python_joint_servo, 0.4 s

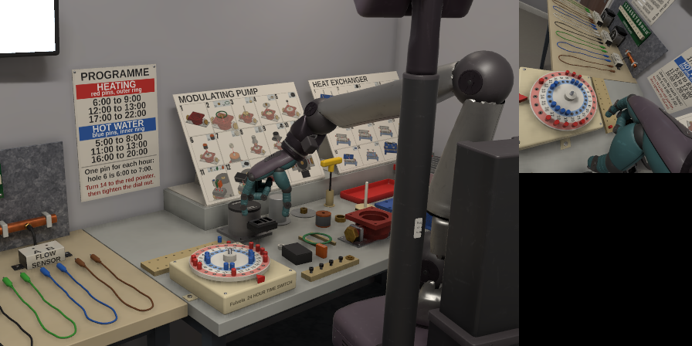R joints -37 -8 -11 116 31 47 -58, 349 232 129, 0 0 -100, 39 92 0, 49, tips 15 3 124, 15 91 126, 6 43 74, -10 40 66, -21 39 60. Torso joints 533. Base. Camera -823 703 585, 89 -35 -28, -36 -93 1
arm.servo_j([-0.644, -0.140, -0.189, 2.026, 0.542, 0.816, -1.009])
arm.gripper.move(0.049)
arm.move_thumb(0.015, 0.003, 0.124)
arm.move_index(0.015, 0.091, 0.126)
arm.move_middle(0.006, 0.043, 0.074)
arm.move_ring(-0.010, 0.040, 0.066)
arm.move_little(-0.021, 0.039, 0.060)
torso.move(0.533)
base.move(0.000, 0.000, 0.000)

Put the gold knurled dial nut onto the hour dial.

arm.servo_j([-0.504, -0.156, -0.326, 2.004, 0.504, 0.852, -0.994])
arm.gripper.move(0.052)
arm.move_thumb(0.015, 0.001, 0.124)
arm.move_index(0.015, 0.093, 0.126)
arm.move_middle(0.006, 0.043, 0.075)
arm.move_little(-0.022, 0.039, 0.059)
